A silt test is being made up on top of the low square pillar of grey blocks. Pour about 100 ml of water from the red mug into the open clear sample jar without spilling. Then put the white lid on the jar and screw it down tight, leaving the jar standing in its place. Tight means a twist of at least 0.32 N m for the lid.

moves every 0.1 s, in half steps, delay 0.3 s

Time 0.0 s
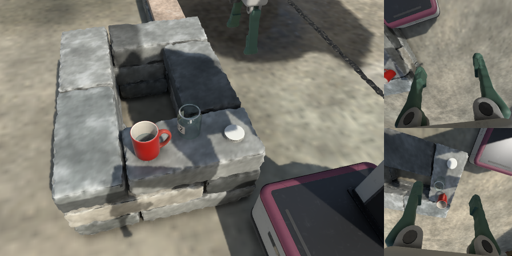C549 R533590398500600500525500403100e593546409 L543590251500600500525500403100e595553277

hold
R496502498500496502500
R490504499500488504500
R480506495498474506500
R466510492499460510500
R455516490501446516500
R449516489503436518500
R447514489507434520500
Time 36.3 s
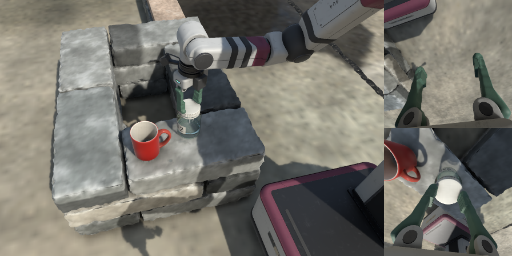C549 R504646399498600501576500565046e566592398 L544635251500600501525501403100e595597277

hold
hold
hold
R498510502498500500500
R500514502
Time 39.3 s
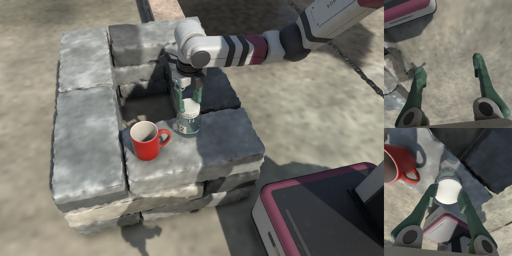C549 R504646399500600500576500565046e565591399 L543635251500600500524500403100e595598277

R500502502500456502500
R500502500500440500500
R500502502500432500500
R500502500500436500500
R500502500500446500500
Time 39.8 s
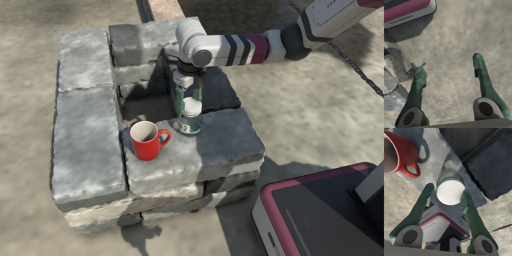C549 R504645399499600499565501576059e566591400 L543635251500600500525500403100e595598277

R500510500500468500500
R500518500
R498520498
R500516498
R500510500500500502500
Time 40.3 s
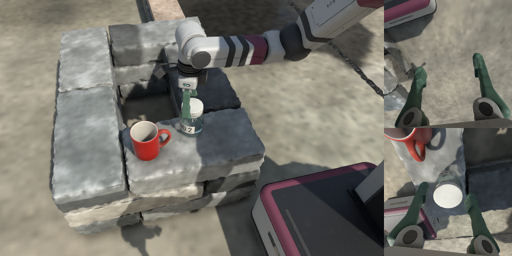C549 R504647400500600499519501598080e565591399 L543635251500600500525500403100e595598277

hold
hold
hold
R508494502
R516490503502500498500
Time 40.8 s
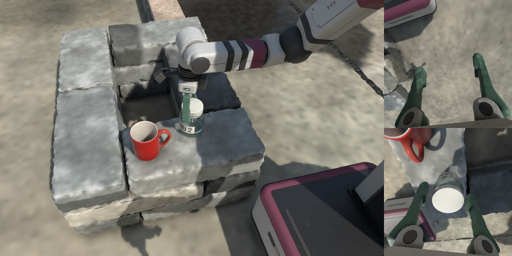C549 R504650399499600499519501598080e566592398 L543635251500600500525500403100e595598277

R514494503
hold
R500500500
hold
R500500500500500500460
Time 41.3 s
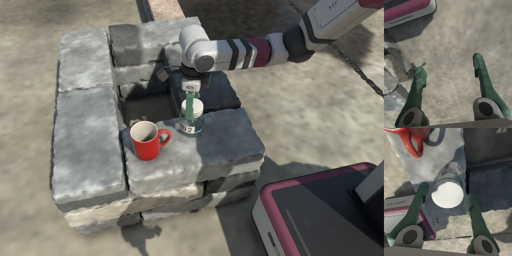C549 R506649400500600500519500598080e568592399 L543635251500600500525500403100e595598277

R500500500500500500460
R500500500500500500460
hold
R500500500500500500460
R500500500500500500460
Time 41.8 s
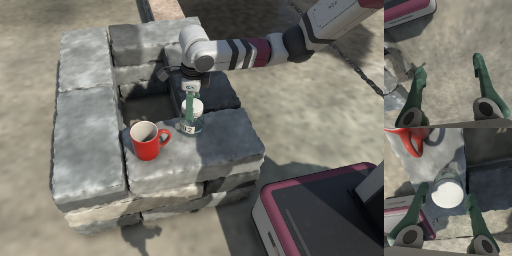C549 R506649400500600500519500598078e568592399 L543635251500600500525500403100e595598277

R500500500500500500490
R500500500500500500490
R500500500500500500490
hold
hold
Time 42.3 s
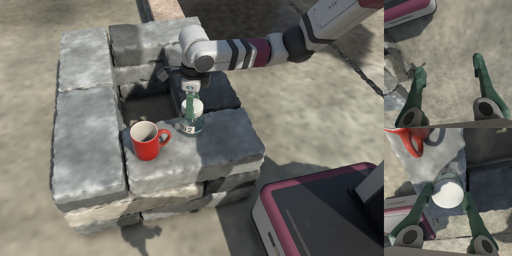C549 R506649400500600500519500598063e567592399 L543635251500600500525500403100e595598277

R500502500
R502506500500502500500
R502510500500524500500
R502512498500550500500
R504514498500570500500
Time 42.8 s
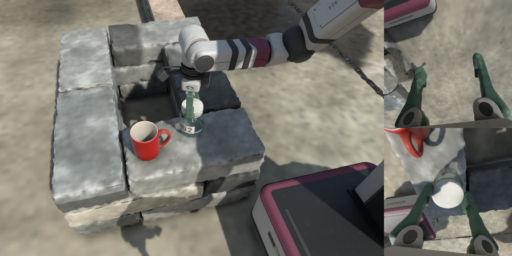C549 R506649400500600500519500598062e567592399 L543635251500600500525500403100e595598277

R504516498498584500500
R504516498498590500500
R504516498498594500500
R504516498498594500500
R502516498498594500500
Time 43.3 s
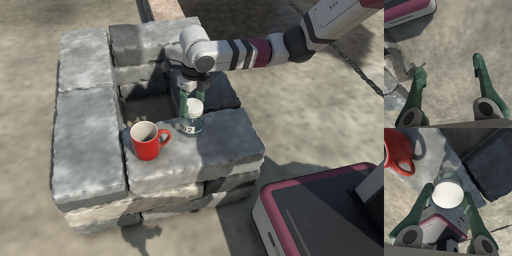C549 R506649400500600500569500572062e568592399 L543635251500600500524500403100e595598277

R502516498498594500500
R502516496498594500500
R502516496500594500500
R502516496500594500500
R500516498498592502500
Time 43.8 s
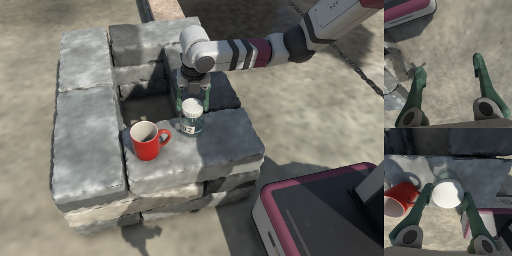C549 R506649400500600500600500493062e568592399 L544635251500600500525500403100e595598277

R500516498498592502500
R500516498500594500500
R500516498500594500500
R500518498500594500500
R500518498500592500500
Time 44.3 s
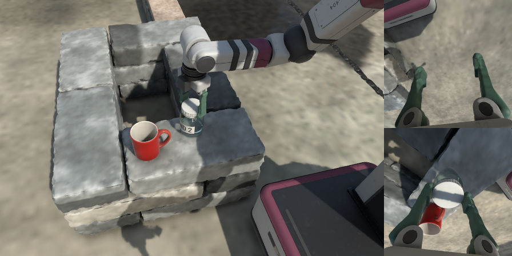C549 R507649400500600500559500419062e568592399 L544635251500600500525500403100e595598277

R500518498500586500500
R500520498500580500500
R500520500500570500500
R500520500500560500500
R502520500498554498500
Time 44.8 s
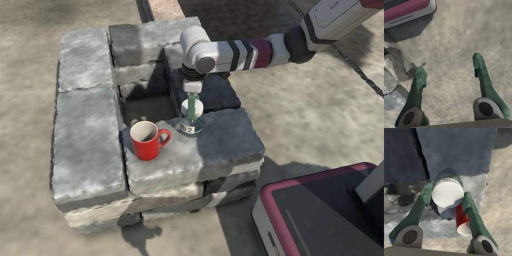C549 R507649400500600500480500402062e568592398 L544635251500600500525500403100e595598277

R504520500498550498500
R506520500498546498500
R506520500498544498500
R506520500498538498500
R506520498498528498500
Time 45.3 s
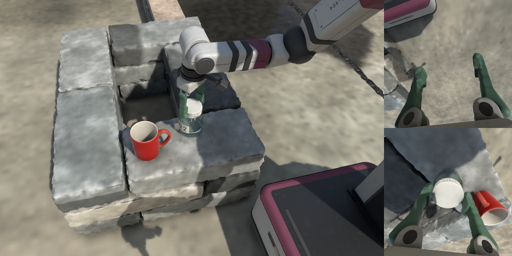C549 R506650400499600501434500425062e567592398 L544635251500600500525500403100e595598277

R504520498498516498500
hold
hold
hold
hold
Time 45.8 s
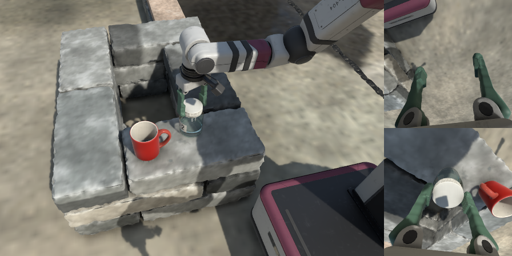C549 R506650400500600501418500442062e567592398 L543635251500600500524500403100e595598277

hold
hold
hold
hold
hold
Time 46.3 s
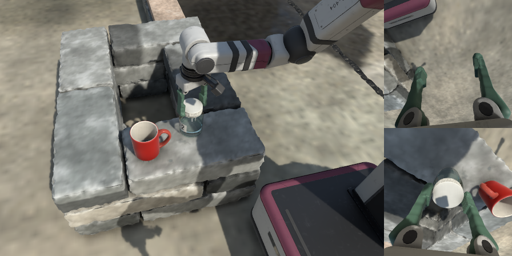C549 R506650400500600501418500443062e568592398 L544635251500600500524500403100e595598277

R504520498498508498500
R506522498498514498500
R506526498498518498500
R506528498498520498500
R508530498498524498500
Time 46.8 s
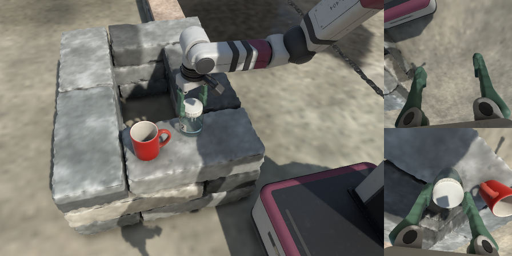C549 R506650400500600501417500445062e568592398 L544635251500600500525500403100e595598277

R508532496496526498500
R508532496496526498500
R498506502500500498500
hold
hold
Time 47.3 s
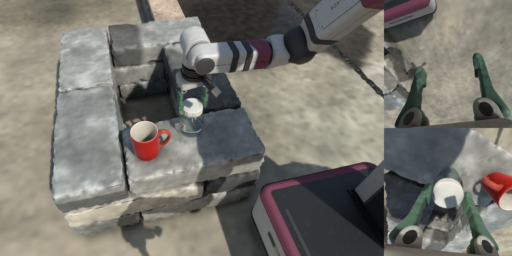C549 R506650400500600502408500461062e567592398 L544635251500600500525501403100e595598277

hold
hold
R500506500498500500528
R500502500
R500500498500500500500
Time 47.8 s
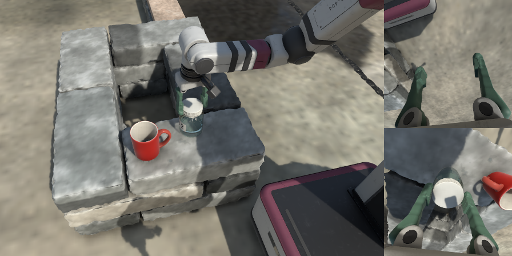C549 R506650400500600502409501459062e567593398 L543635251500600500525500403100e595598277

hold
R498498500
hold
R500498500
R502490500
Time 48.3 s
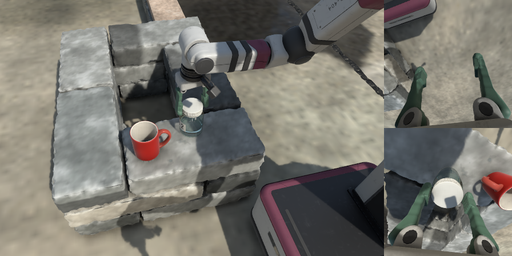C549 R506649400500600502409501459073e568593398 L543635251500600500525500403100e595598277

R502480500
R500462500
R500446500
R500438500
R500442500
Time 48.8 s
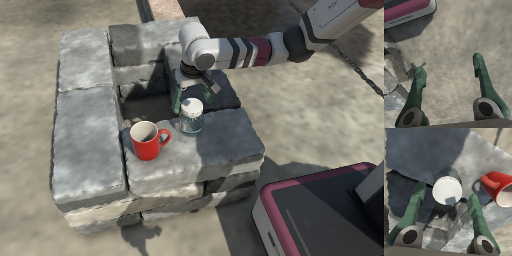C549 R506646400500600502409501459090e568592399 L543635251500600500525500403100e595598277

R500456500
R500472500
R500488500
hold
R500500500
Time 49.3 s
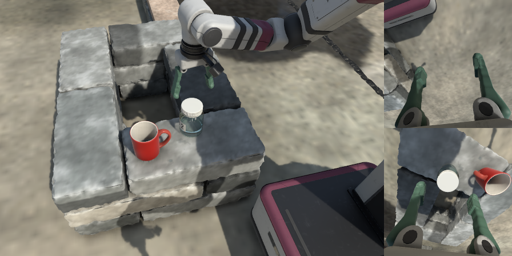C549 R506631400500600502409501459090e566589405 L543635251500600500525500403100e595598277

hold
hold
hold
hold
hold
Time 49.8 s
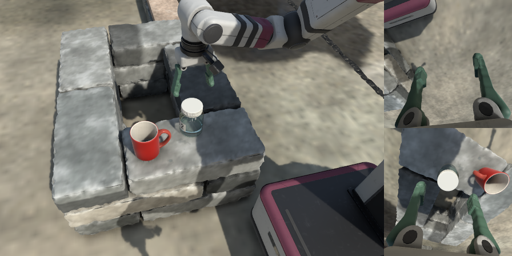C549 R506630400500600502409501459090e566588406 L543635251500600500525500403100e595598277

hold
hold
hold
hold
hold
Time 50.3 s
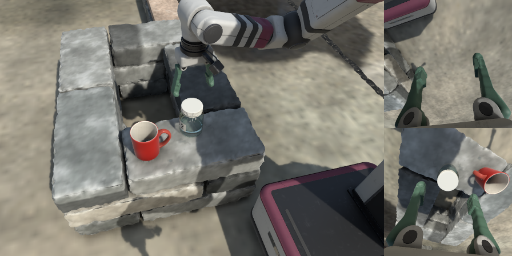C549 R506630400500600502409501459090e566588406 L543635251500600500525500403100e595598277

hold
hold
hold
hold
hold
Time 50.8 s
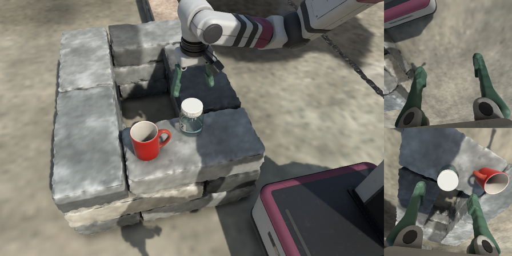C549 R506631400500600502409501459090e566588406 L543635251500600500525500403100e595598277

done
